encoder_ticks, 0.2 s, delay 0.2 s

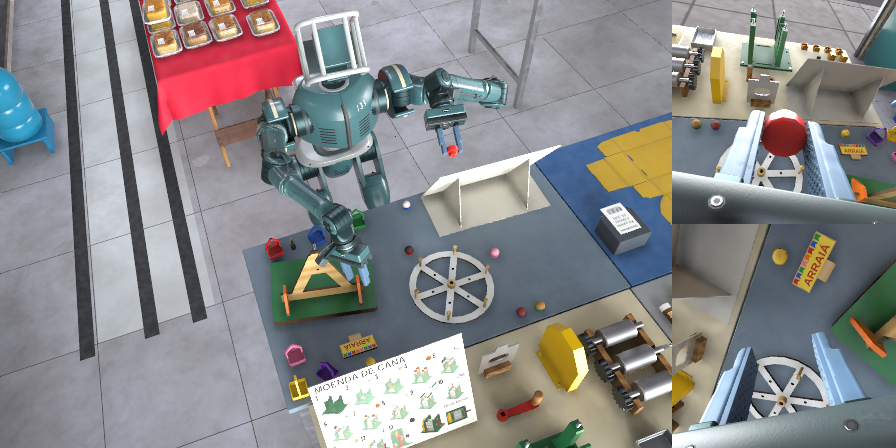R joints 111 12 -109 36 -67 80 75, 681 -154 303, 30 10 -95, -75 -60 -29, 46. L joints 99 55 -52 122 -115 88 51, 486 205 479, 89 -16 -42, -18 -98 0, 32. Torso joints 335. Base. Camera 1485 -353 1631, -60 12 -79, 31 95 -9
3308,2180,802,2461,1280,2954,2903,46,3172,2674,1457,3434,740,3045,2626,32,335,0,0,2048

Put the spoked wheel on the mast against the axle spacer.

3309,2183,802,2467,1280,2951,2906,46,3173,2672,1457,3434,740,3046,2627,0,335,10,16,2179
